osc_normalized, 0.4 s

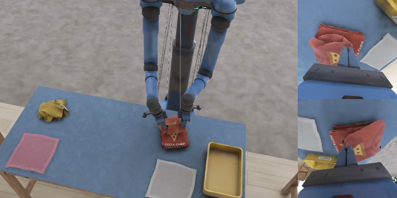R 552 -2 154, 0 36 -93, -93 -33 -12, 7. L 510 115 156, 13 0 -99, 93 33 13, 6. Base. Camera 1610 138 1691, -63 -14 -77, -24 97 1

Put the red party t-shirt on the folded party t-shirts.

[0.163, 0.056, -0.229, -0.012, 0.139, -0.004, 0.91, 0.160, 0.056, -0.231, -0.001, 0.139, -0.002, 1.00, 0.000, 0.000, 0.000]
